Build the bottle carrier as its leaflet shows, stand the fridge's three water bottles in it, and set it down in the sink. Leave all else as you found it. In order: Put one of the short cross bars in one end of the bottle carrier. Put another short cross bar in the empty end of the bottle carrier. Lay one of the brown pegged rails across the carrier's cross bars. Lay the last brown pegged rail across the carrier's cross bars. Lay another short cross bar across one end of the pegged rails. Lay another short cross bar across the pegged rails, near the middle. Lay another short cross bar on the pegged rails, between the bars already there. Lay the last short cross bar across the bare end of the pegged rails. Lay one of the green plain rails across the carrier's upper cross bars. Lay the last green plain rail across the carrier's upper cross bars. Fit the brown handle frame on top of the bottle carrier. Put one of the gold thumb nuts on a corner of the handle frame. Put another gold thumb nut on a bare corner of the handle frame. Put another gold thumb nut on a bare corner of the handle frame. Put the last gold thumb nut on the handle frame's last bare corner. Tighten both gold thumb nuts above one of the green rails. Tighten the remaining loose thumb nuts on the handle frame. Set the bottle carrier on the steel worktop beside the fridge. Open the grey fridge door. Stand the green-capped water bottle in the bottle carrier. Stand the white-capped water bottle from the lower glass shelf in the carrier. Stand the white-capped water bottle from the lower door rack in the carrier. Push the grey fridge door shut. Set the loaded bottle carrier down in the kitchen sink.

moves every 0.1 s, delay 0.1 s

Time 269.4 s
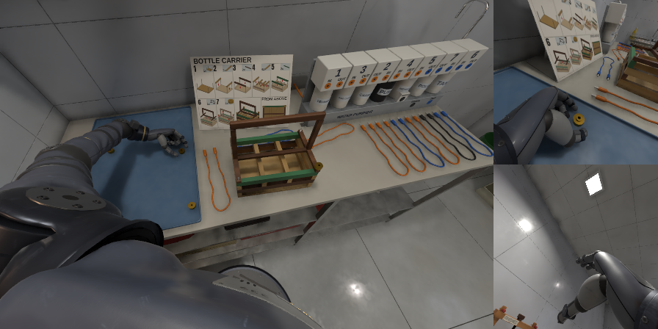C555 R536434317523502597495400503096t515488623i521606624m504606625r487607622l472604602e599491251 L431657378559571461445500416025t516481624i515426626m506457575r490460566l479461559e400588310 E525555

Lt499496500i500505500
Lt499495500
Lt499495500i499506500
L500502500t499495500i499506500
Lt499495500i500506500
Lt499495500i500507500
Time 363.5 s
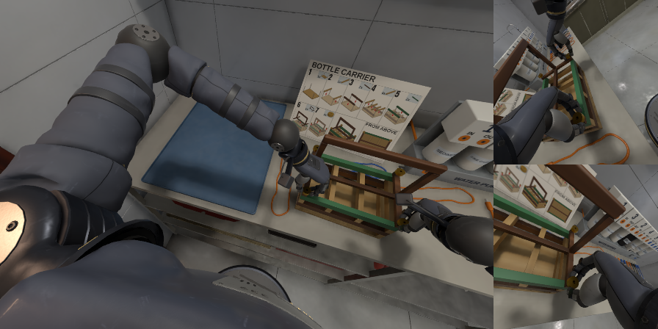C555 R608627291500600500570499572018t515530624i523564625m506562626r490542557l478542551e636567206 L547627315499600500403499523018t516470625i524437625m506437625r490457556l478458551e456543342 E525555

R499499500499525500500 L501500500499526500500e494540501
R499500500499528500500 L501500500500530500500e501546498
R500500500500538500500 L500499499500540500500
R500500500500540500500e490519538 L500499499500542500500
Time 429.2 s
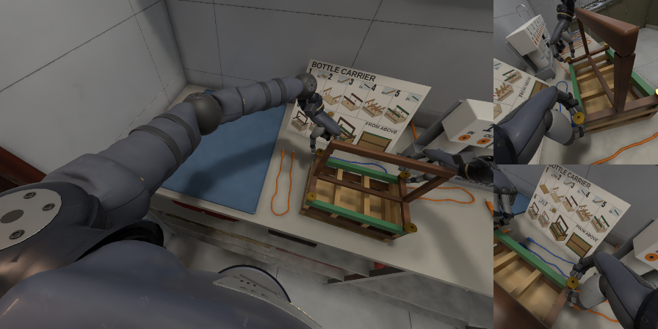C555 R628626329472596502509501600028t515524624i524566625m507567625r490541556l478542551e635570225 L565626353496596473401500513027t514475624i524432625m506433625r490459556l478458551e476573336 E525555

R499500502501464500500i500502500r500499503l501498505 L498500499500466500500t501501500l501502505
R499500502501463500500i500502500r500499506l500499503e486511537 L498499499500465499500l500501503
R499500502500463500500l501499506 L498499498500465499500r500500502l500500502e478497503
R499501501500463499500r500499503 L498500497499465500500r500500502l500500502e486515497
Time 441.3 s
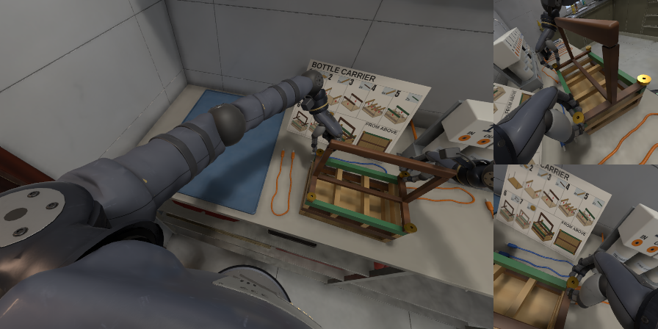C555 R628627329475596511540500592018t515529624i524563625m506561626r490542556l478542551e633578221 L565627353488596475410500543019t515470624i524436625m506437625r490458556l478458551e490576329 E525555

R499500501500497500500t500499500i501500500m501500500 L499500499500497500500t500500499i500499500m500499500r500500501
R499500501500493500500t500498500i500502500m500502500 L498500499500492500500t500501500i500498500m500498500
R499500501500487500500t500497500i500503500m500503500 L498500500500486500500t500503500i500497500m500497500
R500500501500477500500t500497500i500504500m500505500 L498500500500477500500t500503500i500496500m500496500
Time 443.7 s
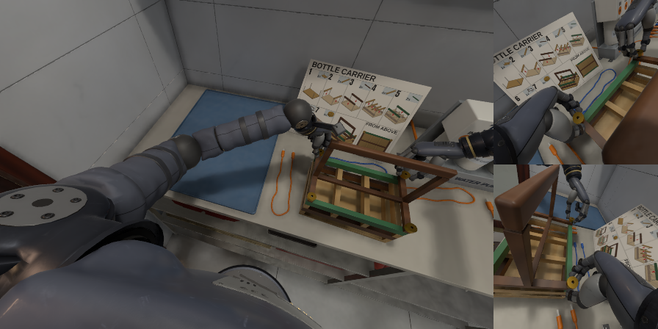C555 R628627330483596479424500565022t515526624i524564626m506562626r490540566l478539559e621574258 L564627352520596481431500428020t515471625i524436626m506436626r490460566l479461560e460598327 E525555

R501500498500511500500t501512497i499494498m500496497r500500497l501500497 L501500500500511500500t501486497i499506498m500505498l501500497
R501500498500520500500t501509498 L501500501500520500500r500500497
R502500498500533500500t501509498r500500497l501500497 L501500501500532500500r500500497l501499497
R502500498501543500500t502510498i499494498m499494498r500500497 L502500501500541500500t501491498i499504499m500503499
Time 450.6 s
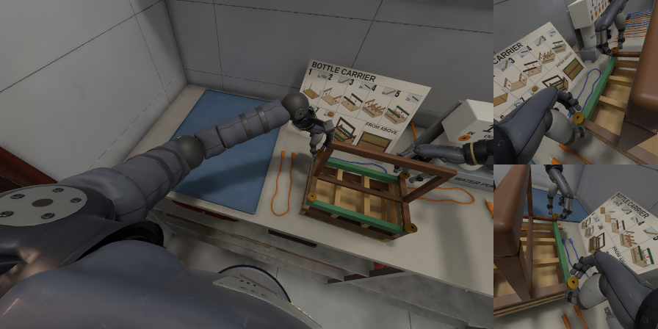C555 R628627330479596483437500578031t515524625i524570626m507569625r490540562l479539558e623580250 L564627352516596478418500443030t515475624i524430626m506430626r490460563l478460557e462598326 E525555

Rr500500502l500500501 Lr500500502l501500501
Rr500500502 Ll501500501
Rr500500502 L500500499
Ll500501501
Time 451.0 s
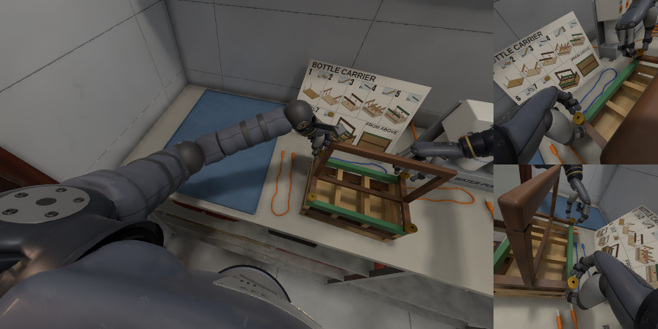C555 R628627330483596479423500564031t515524625i523569626m507569625r490540565l479539560e619576259 L564627352520596481431500427030t515475624i524430626m506430626r490460566l479460558e462601324 E525555

hold
Rt500506500i500493500m500495500 Lt500495500i500506500m501506500
hold
R500499500500501500500t500506500i500493499m500495500 L500499499499501500500i500506500m500506500
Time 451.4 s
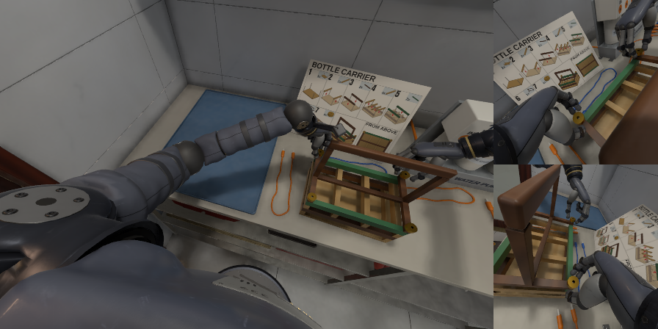C555 R628627330483596479423500564028t515525625i523568626m507568625r490540566l479539560e619576259 L564627352520596481431500427028t515474624i524432626m506432626r490460566l479461559e462601324 E525555

Rt500505500i500498499m500495500 Lt500501500i500506500m500506500
R500500500500501500500t500501499i500497499m500499499 L500500500500501500500t501499499i500502499m500502499
R500500499500501500500t501506498i500495499m500498499r500500499l500500499 L500500500500502500500t501493499i499503499m500503498r500500499l500500499
R500500499500506500500t501510497i499493498m499496498r500500497l500500498 L500500499500506500500t501489497i499505498m499504497r500500497l501500497
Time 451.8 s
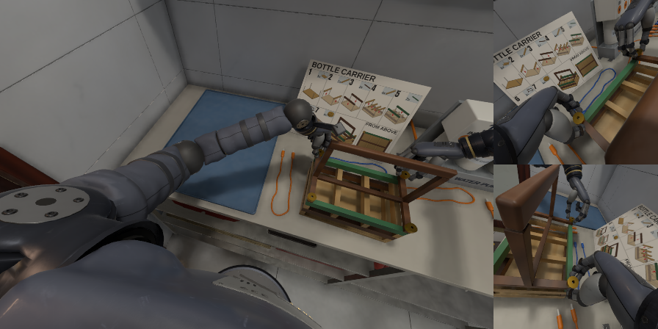C555 R628627330483596479424500565021t515529625i524564626m507564626r490540566l479539560e619576259 L564627352520596481430500428021t515473624i524437626m507437626r490460566l479461559e462600324 E525555

R501499499500514500500t501511497l501500497 L500499500500514499500t501489497i499506498m499505497
R501499498500526500500r500500497e518514459 L501500501500525500500i499507498m500506498r500500497l501499497
R502500498501538500500r500500497l501501497 L502500502500537500500t500490498r500500497
R501500497501544500500t502512497i499493498m500495498r500500497 L502499501500543500500r500500497l500500498
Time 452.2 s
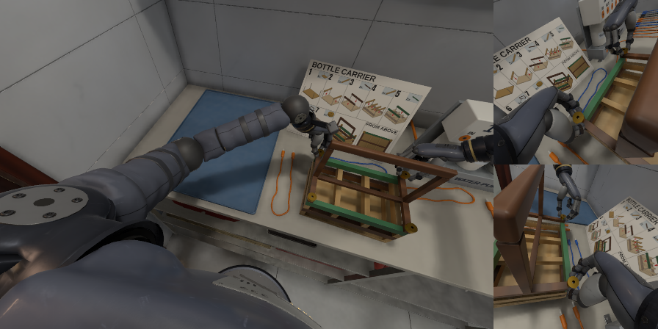C555 R628627330479596482439501579019t514530624i524563625m506564625r490540563l479539557e624580249 L564627352515596477417500444018t516470624i524437625m506438625r490460563l479461556e462598326 E525555

R501499497501546500500r500500497l500500498 L502499501500545500500r500500497l500500498
R500499497501545501500t502511497r500500497l500500498e512498455 L502500501500544499500
R499499498501540501500l500500498e506501467 L502499500500539499500t499490497r500499497l500499498
R499499498501535501500e498512480 L501500500500534499500
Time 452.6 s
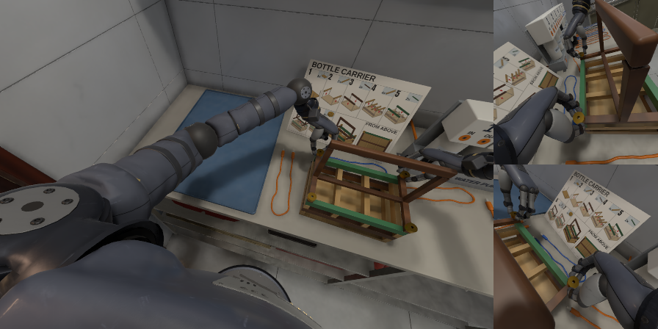C555 R628627329473596499499500600018t514530624i525563626m506564625r490540559l479540554e630583227 L565627352498596472400499504018t516470624i524437625m506438625r491460559l479460554e474589330 E525555

R499499499500530500500r500501498l500501498e492520489 L501500500500529500500
R500499499500518500500 L500499500501518500500t499493498i499505498m500502499r499499499l500499499
R500499500500507500500t503507499i498494499m500496499
Rr499502499l500501499 Li499505499r499499499
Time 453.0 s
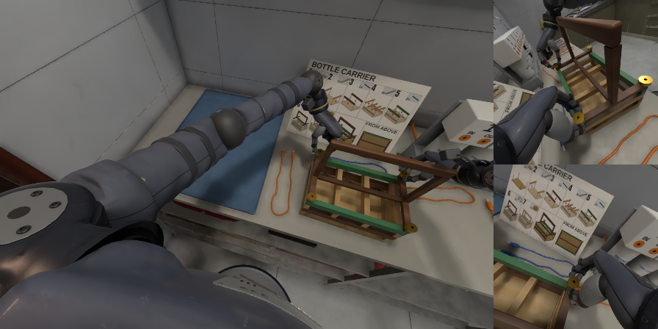C555 R627627329475596511539500592018t514530624i525563626m506564625r491541557l479541552e628589221 L565627352488596474410500543018t515471624i524437625m506438625r490459557l479459552e490577328 E525555

Rt502509498i498494498 Lm500503499r500498499
Rt502507498i499496498m500498499r500501500 L499500500t500495499i500504499m500502499r500499500
R500499500500498500500t501502500i500499500m500499500r500499500 L499500499500498500500t500499500i500501499m500501500r500501500
R500499500500496500500t500499500i500501500m500501500l500499501 L498500498500496500500t500501500i500499499m500499500
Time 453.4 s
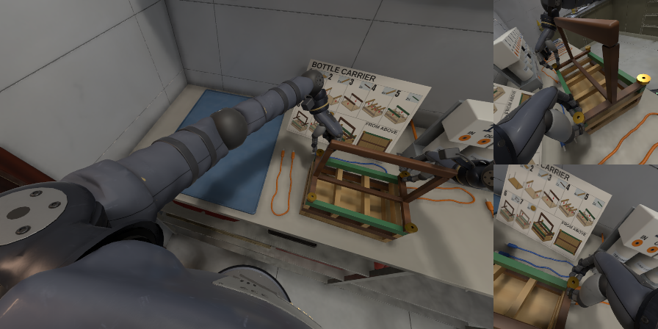C555 R627627329475596511540500592019t514529624i524563626m506563625r490542556l478542551e628589221 L565627352488596475410500544019t515470624i524436626m507437625r490457556l478458551e491577328 E525555

R500499501500491500500t500498500i500502500m500503500r500499500 L498500499500491500500t500502500i500498500m500498500
R500500501500483500500t500497500i500503500m500504500 L498500500500483500500t501503500i500496500m500496500
R500500501500472500500t500496500i500505500m500505500r500500501 L498500500500472500500t501504500i500496500m500496500
R500500501500462500500i500505500m500503500r500500503l501499504 L497500500500463500500m500496500r500500501l500500501
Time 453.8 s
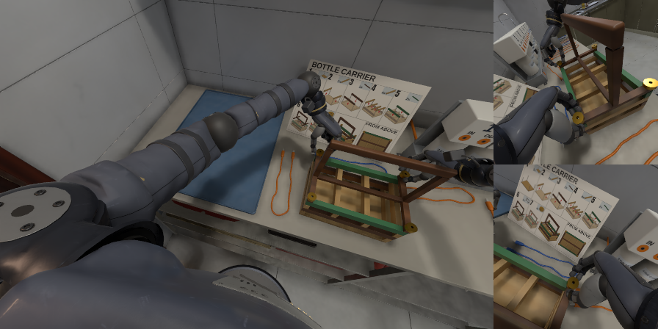C555 R628627329474596507526500596025t514526625i524565626m506566625r490541556l478541551e629588223 L565627352491596474405500531024t514473624i524434625m507434625r490459557l478458551e483583329 E525555

R500500502500456500500r500499503l501499503 L497500500500457500500r500501504l500500503
R499500503500452500500t501500500r500499506l501499506 L498500498499454499500l500501503e464528492
R499500503500453500500 L499499498499455499500r500501506l501503504e477529486
R499500502500457500500r500499503 L499499498500459499500l501502504
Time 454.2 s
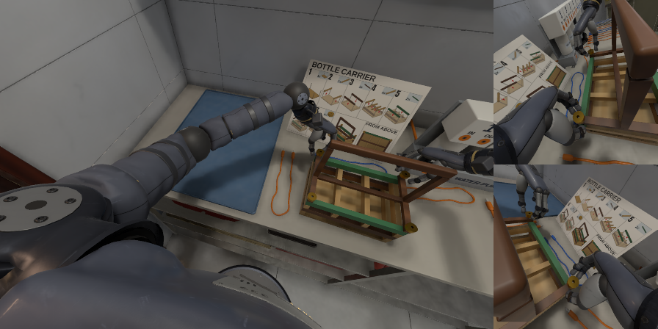C555 R628627330474596490466500594031t515524625i524570626m506569625r490540561l479539555e626586238 L564627352507596474404499472030t515476624i524431625m507431625r490460560l478459554e466594328 E525555

R499500501500462499500r500500502l500500502 L499499499500463500500r500500504l501501503
R499499500500475499500r500500502e486477537 L499500499500476500500
L500500500500490500500r500500502l500500502
hold
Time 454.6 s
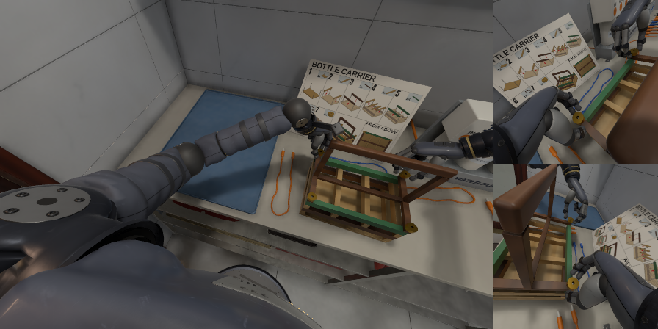C555 R627627330482596479423500564031t515524625i524570626m506569625r490540565l479539559e619577259 L564627352520596480430500429030t515476624i524431625m507430625r490460565l479461558e462602323 E525555

Rr500501501
hold
R500501500500500500500
R500500500t500506500i500493500m500495500 L499499500t500496500i500504500m500505500
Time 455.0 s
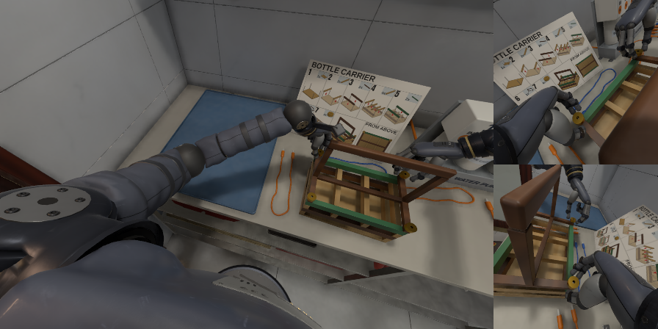C555 R627627330483596479423500564031t515524625i524570626m506569625r490540566l479539560e619576259 L564627352520596481431500427030t515476624i524431625m507430625r490460566l479461559e462602323 E525555

R501500500 L500499499
R501500500500501501500t500506500i500493500m500495500 L500499499500501500500t500496500i500504500m500505500
Rt500505500i500497499m500495500 Lt500496500i500504500m500506500
R501500500500502500500t500501500m500495500 L500500500500501500500t500496500i500502500m500501499
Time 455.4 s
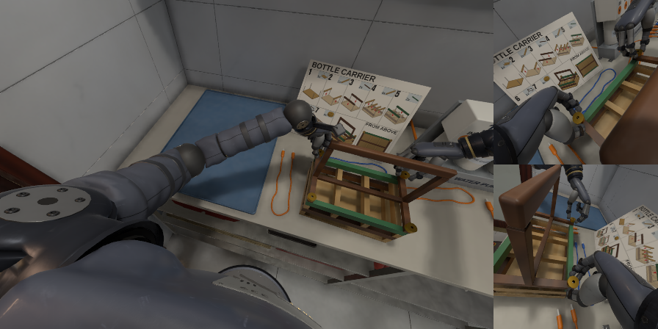C555 R628627330482596479423500564021t515529625i524565626m506565625r490540566l479539560e619576260 L564627352520596481431500428023t515472624i524434625m507434626r490460566l479461559e462602323 E525555

Rt500503499i499495499m500499500 L500500499500502500500t500499500i499499500m500500499
R501500499500505500500t500508497i499493498m500498498r500500499l500500499 L500500499500506500500t500497499i499502499m500504498
R501500499500513500500t501513496i498491498m500496497r500500497l501500497 L500500501500513500500t501493498i499505499m500507498r500500498l500499498
R501500498500524500500 L501500501500523501500t501490497i499507498m499509497r500500497l501500497
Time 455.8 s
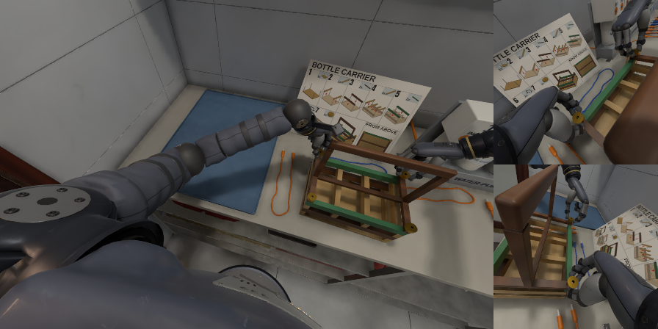C555 R628627330481596479426500567019t515530625i524564626m506563626r490541566l479539559e620577258 L564627352519596480428500431021t515470624i524434625m507435625r490460566l479461559e462602324 E525555

R501500497500537500500r500500497l501501497 L502500501500535501500t500490497m499507498r500500497l501499497
R501500497500545500500t502512497r500500497 L502500501500543500500r500500497l501499498
R501500497501547500500l500500498e516508443 L502499501499545499500t499491497r500500497l501500498
R500500497501545500500r500500497l500500498 L502499501499544500500r500500497l500500498
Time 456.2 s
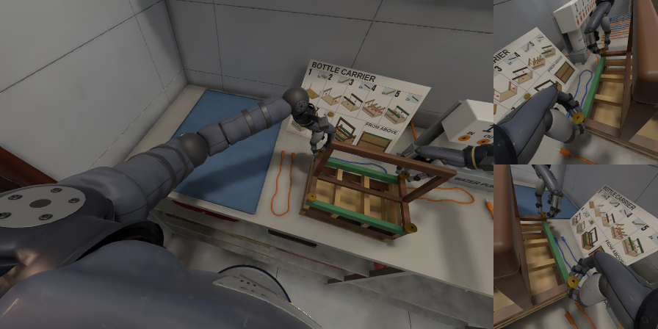C555 R628627330474596490465501594018t514531624i524564626m506563625r490540562l479540556e626585238 L565627352507596474404499471018t516470624i523436625m506437625r490460563l479460556e466595328 E525555

R499500498501540500500e506504466 L502499500500539500500
R499500499500535501500r499500497l500501498e497514479 L502500500500535499500t498491498r500499497l500500498
R499499499500531501500e491521489 L501500500500530499500
R500499500500520500500t503510497m500497499r500501498l500501498 L500499500501519500500t498490497i500504499m501505498r500499498l500499498
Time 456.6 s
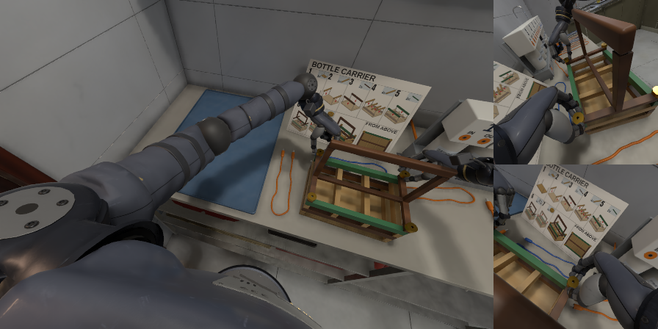C555 R628627329473596507523500597018t514531624i524563626m506563625r490540559l479540553e629587223 L565627352492596473404500528018t516470624i523437625m506437625r490460559l479460554e483583329 E525555

Rt503512497m500496499 Lt498491498i500503500m501504499r500499498
Rr500501499l500501499 L499500501t499493498i500502500m500503499
R500500500500500500500m500497499r499501499l500501499 Lr499499499l500499499
R500500500t503511497i499493498m500498499 Lm500505498r499498499
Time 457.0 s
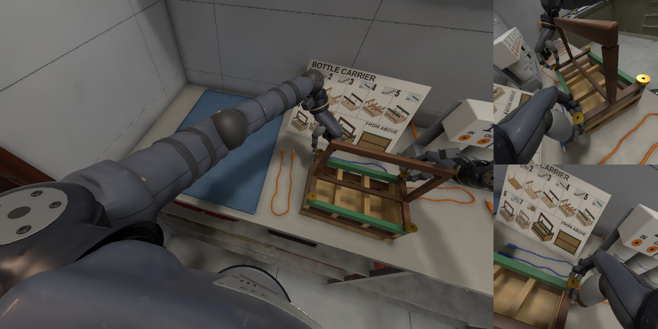C555 R628627329475596511540500592018t514530625i524563626m506562625r490541557l478541551e627591221 L565627352488596475410500544019t515470624i524436625m506436626r490459557l478459552e491578328 E525555

Rt503510497i499494498m500499499r500502499
Rt502507499i499495499m500499500r500501500 Lt499495499m500504499r500499500
R500500501500499500500t500503500i499498500m500499500 L499500500500499500500t500498500i500501500m500501500r500501500
R500500501500496500500t500499500i500501500m500501500r500499500 L499500499500496500500t500501500i500499500m500499500
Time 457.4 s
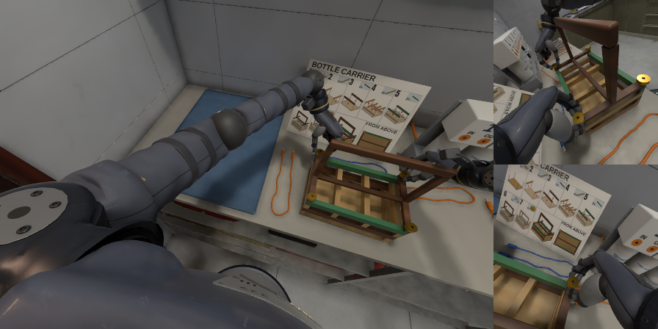C555 R628627329475596512540499592019t515530625i524563626m506562625r490543556l478542551e627591221 L565627352488596475410500543019t515470624i524436625m506436626r490457556l478458551e491578328 E525555

R500500501500491500500t500498500i500502500m500502500r500499500 L499500499500491500500t500502500i500498500m500498500r500501500
R500500501499485500500t500497500i500504500m500504500 L498500500500485500500t500503500i500496500m500497500
R500500501499473500500t500497500i500504500m500505500 L498500500500474500500t500504500i500496500m500496500e462523505
R500500502500462500500t500496499i500505499m500505500r500500503l500500503 L498500500500463500500t500502500i500497500
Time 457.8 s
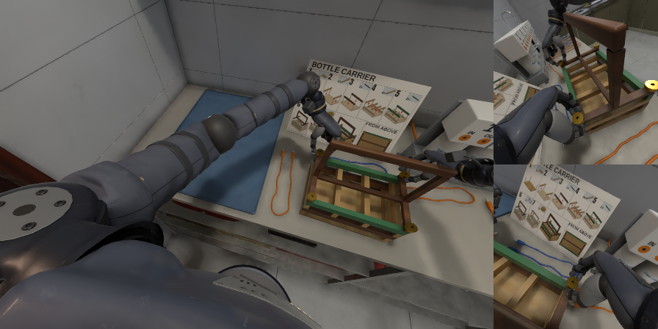C555 R628627329473596506523500597025t514526625i524566626m506565625r490542556l478542551e627590223 L565626352492596474404499527025t514473624i524433626m506433626r490458556l478458551e484583329 E525555

R500499503500456500500t500498499r500499504l501497505 L497501499499457500500t500501500i500498500m500498500r500501504l500500502
R499500503500453500500i500501500r500499507l501498506 L497500498499454499500t501501500r500501503l501502505e461526494
R499500502501454500500l500499503 L498499498500455499500r500501507l500501503e474527488
R499500502501458500500i500499500r500500504l500500502 L499499498500459499500m500500499l501502505
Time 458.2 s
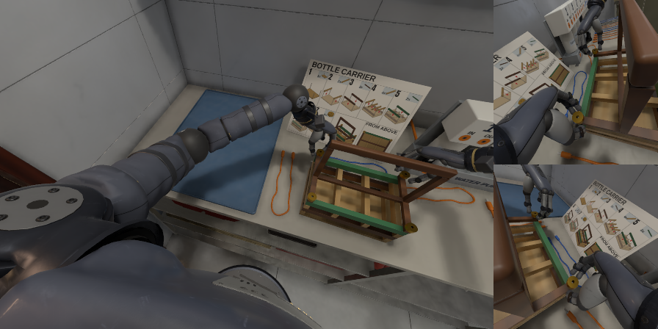C555 R628627330474596489460500592031t514524624i524570626m506569625r490541562l479540556e626587238 L564627352509596474406499465030t515475624i524431626m506430626r490460560l478460554e466594329 E525555

R499500501500461500500l500500502 L499499498500463500500r500500504
R499500500500473500500r500500502 L500499499500474500500r500500502
R500500500500488499500 Lr500500502l500500502
Rl501500501 L500500500
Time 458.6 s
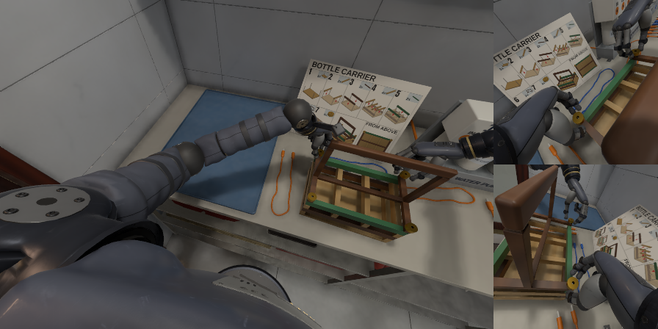C555 R627627330481596479423499564030t514524624i524569626m506569625r490541565l478540559e619578259 L564627351520596481431500428030t515476624i524430626m506431625r490460565l479461558e462601324 E525555

L500499500500500500500
Rl500499501
R500500500 L500500500
Rt501504501i500494500m500496501 Lt500496500i500506500m500504500
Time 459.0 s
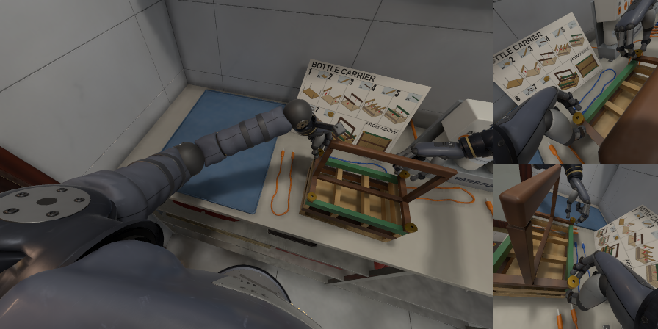C555 R628627330482596479423500564030t514524624i524569626m506569625r490541566l479539560e618577260 L564626352520596481431500428030t515476624i524430626m506431625r490460566l478461560e462601324 E525555

R500499500500501500500 L500501500
Rt500505500i500494500m500495500 L500501500500501501500t500496500i499506500m500504500
R500499499500501500500t500506500i500494500m500494500 Lt500496500i499506500m500504500
Ri499499500m500494500 L500500500500501500500i500501499m500504500
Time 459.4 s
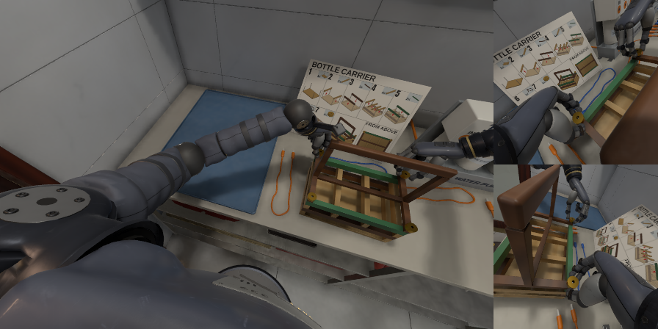C555 R628627330482596479423500564021t515528625i524564626m506565626r490541566l478539560e618577260 L564627352519596481430500428021t515472624i524436626m506435625r490460566l478461560e462601324 E525555

R500500499499501500500t500502499i499497499m500499499 L500500500500501500500t500501500m500505500
R501500499499504500500t501507498i499495498m500497498r500500499l501500499e504499493 L500500500500504500500t500496499i500505499m500501499
R501500499500512500500t501511497i499492498m500495497r500500497l501500497 L500500500500512500500t500492498i499507499m500502499r500500498l500500498
R501500499501522500500t501512497i499492498 L500500501500521500500t500491498r500500497l501500497
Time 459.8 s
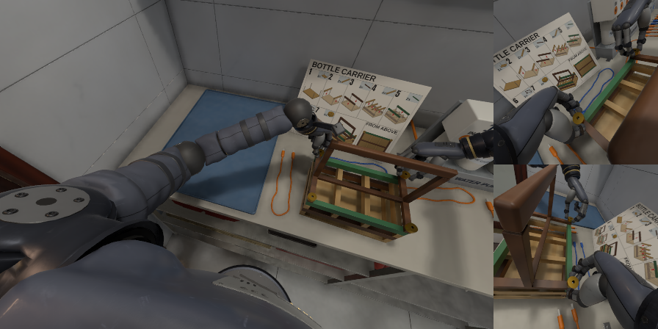C555 R628627330481596479427501568020t515529625i524563626m506564626r490541565l479539559e619577258 L565627352518596480427500432020t515472624i524437626m506437625r490460566l478461559e463601324 E525555

R501500498501534500500m500494498r500500497l501500497 L501500501500533500500m500503499r500500497
R502500497500544500500t502511497r500500497l501501497 L502500501500542500500t500491497i499507498r500500497l501499497
R501500497500547500500 L502500502500545500500t501490497i499508498m500504498r500500497
R500500497501546500500r500500497l500500498 L503500501500545500500t501489497r500500497l500500498
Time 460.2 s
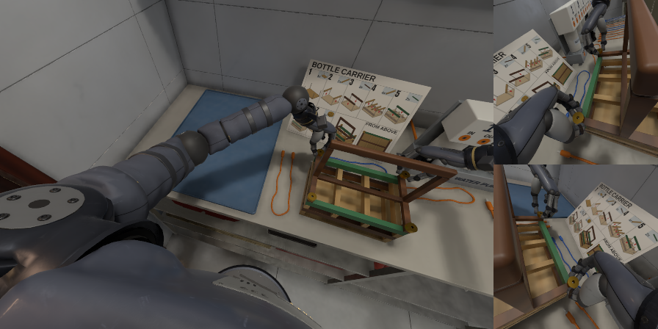C555 R628627330474596491470501595018t514530624i525563626m506564626r490540561l479539555e626585240 L565627352506596473403499475019t515471624i524437626m507437625r490460562l479460556e466595328 E525555

R500500497501542500500l500500498e504509463 L502500501499540500500r500500497l500500498
R499500498501537500500r500501497l500500498e495517476 L502500500499535500500l500500498
R499499499500533500500e488525487 L502500500500532500500r500499497l500499498
R500499499500522500500 L501500500501521500500
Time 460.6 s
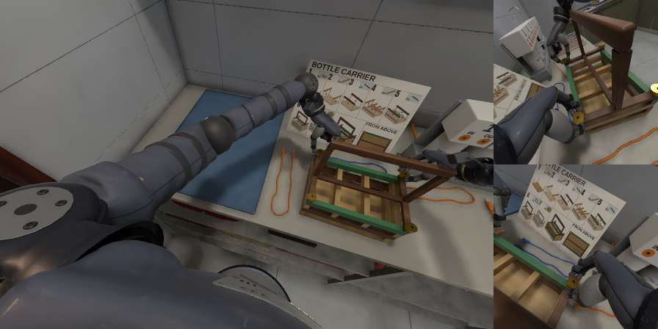C555 R627627329474596507527500596018t514530624i525562626m506564626r490541558l479540553e627590224 L565627352491596473405499531018t516471624i525437626m507437625r490460559l479460553e482584329 E525555

Rt503511497r499501498l500501499 L500500500501509500500
R500499500500502500500 Lt500491498i498507498m500502500r500499499l500499499
L499500500500500500500t500492498i498506498m500501500
Rr500501499l500501499 Lr500498499
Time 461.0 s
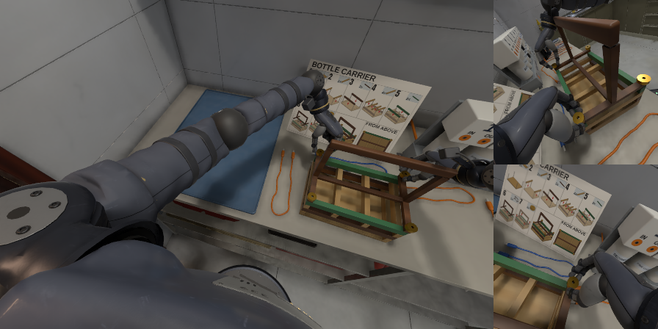C555 R628627329475596511541500591018t515530624i525562626m506563626r490542556l479541551e625594222 L565627352487596475410500543019t516471624i524438626m507437625r490459557l478459552e491577328 E525555

Rt502510497i498494498m500495498 Lt500493498i499505498
R500499500500499500500t501504499i499498499m500498499 L499500500500499500500t500497500i500502500m500501500r499500500
R500499500500497500500t500499500i500501500m500501500r500499500l500499501 L499500499500497500500t500501500i501500500m500499500r500501500
R501499501500492500500t500498500i500502500m500502500 L499500499500492500500t500502500i500499500m500498500
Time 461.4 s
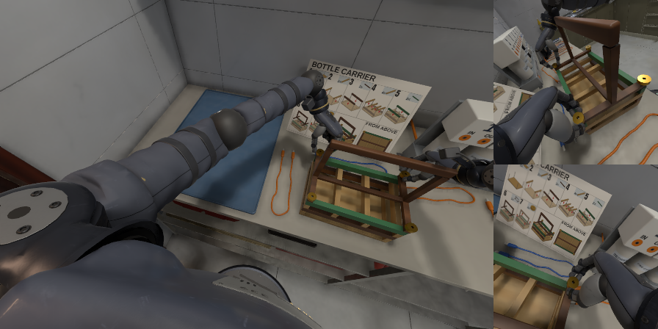C555 R627627329475596511539500592020t515529624i524563626m506564626r490542556l478541551e625594222 L565627352488596475409500542020t515472624i524437626m507437625r490458556l478458551e490578328 E525555

R501500501500486500500t500497500i500503500m500503500 L498500500500486500500t500503500i500497500m500497500
R500500501500475500500t500497500i500504500m500504500 L498500500500475500500t500504500i499496500m500496500e462522506
R500500502500463500500t500496500i500506500m500505500r500499502l501499502 L498500500500464500500t500503500i500494500m500496500r500501502l500501503
R500500503500456500500t500498500m500503500r500499506l501499505 L497501499500457500500r500501506
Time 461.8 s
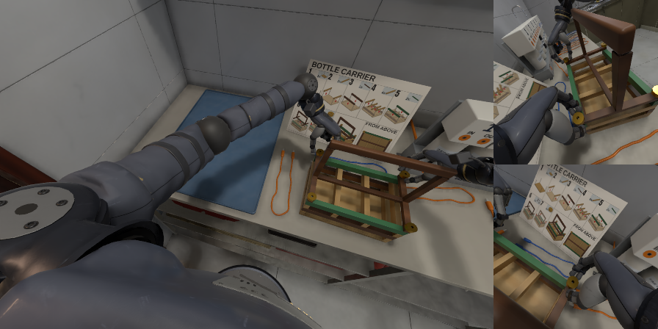C555 R628627329473596503512501599027t515525625i524567626m506568626r490541556l478540552e626593225 L565627352495596473401499515027t515475624i524433626m507433625r490459556l478458551e480585330 E525555

R499500503500452500500i499502500r500499505 L497500499500454499500r500500505l501503504e461529493
R499500502500453500500 L498499498500455499500i500500499r500500503l501502503e473528488
R499499502500457500500r500500502l500500502 L499499498500458499500r500500502l501501503
R499500502500461500500r500500502 L499499498500462500500
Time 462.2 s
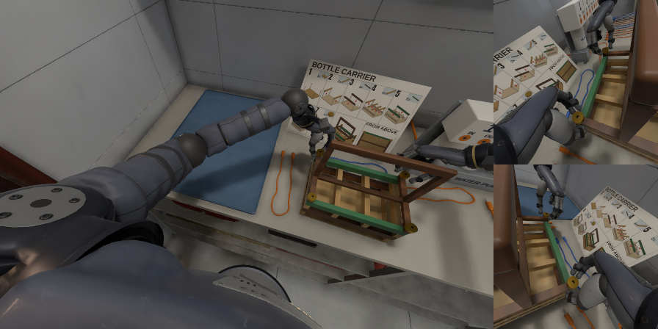C555 R628627330476596485448500585032t515523625i524570626m507570626r490540562l478539556e623587244 L564627352513596476412500453031t515476624i524430625m507431625r491459562l479461556e464596327 E525555

R499500501500472500500r500500502l500500502 L499499499500473500500r500500502l500500502
R499500500500487500500r500500502 L500499500500487500500r500500502l500500502
Rr500500502l501500502
Rr500500502 Lr500500502l500500501
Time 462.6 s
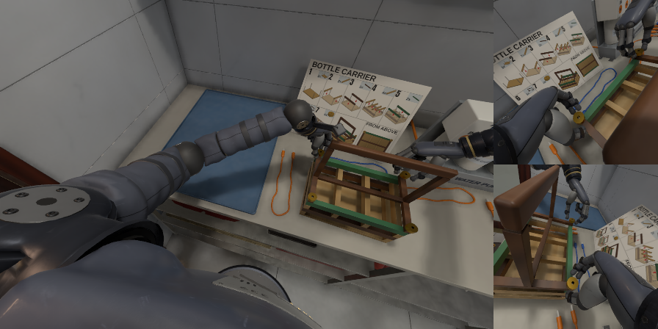C555 R628626330482596479423500564032t515523625i523570626m507570626r490540564l478539559e618578260 L564627352520596481432500427031t515476624i524430625m507431625r491459565l479461559e462601324 E525555

hold
hold
R500500500t500506500i500493500m500494500 Lt500495500i499504500m500505500
R501500499501501499500 L500500500500501500500
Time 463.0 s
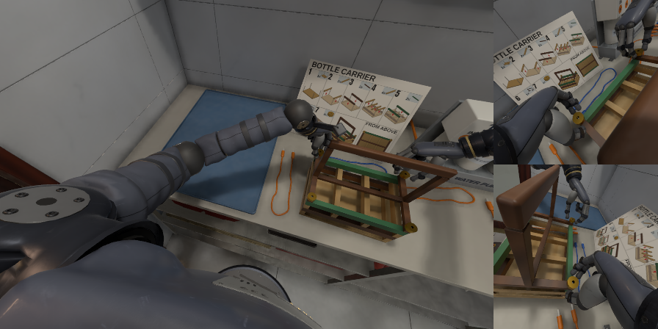C555 R628627330482596479423500564031t515524625i523570626m506570626r490540566l479539560e617578261 L564627352520596481431500427030t515476624i524431625m507431625r491459566l479461559e462601324 E525555

Rt500505500i500492500m500494500 Lt500495500i500504500m500505500
R501500499500501500500t500505500i500497499m500494500 L500500499500501500500t500496500i500504500m500505500
Rt500505500m500499500 L500500499500502500500t500496500i500504500m499500500
R501501499500503500500t500503499i500494498m500498498 L500500500500503500500t500499500i499500500m500502499
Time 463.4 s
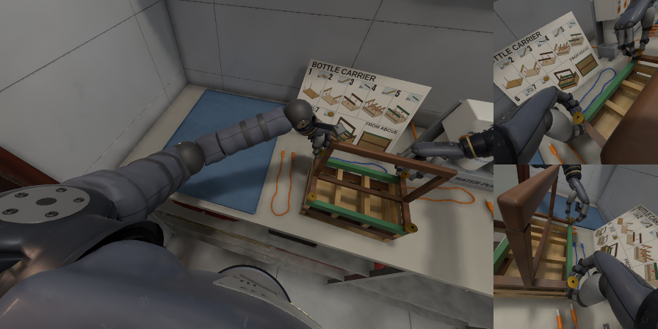C555 R628627330482596479424500565020t515529625i524565626m507563626r490540566l479539560e618579259 L564627352519596481430500428021t515471625i524435625m507436626r491459566l479461559e462601324 E525555

R501500499500510500500t501507497i499491498m500496497r500500498l500500498e508507482 L500500500500510500500t500495498i499502499m500504498r499500499
R501500498500519500500t501508497r500500497 L501500501500519500500t500493498i500503499m500505498r499500497l501500497
R501501497500533500500t501509498m499496499r500500497l501500497 L502501501500532500500i500504499r500500497
R502500497500544500500t502510498i498491498m499495499r500500497 L502500501499542500500r500500497
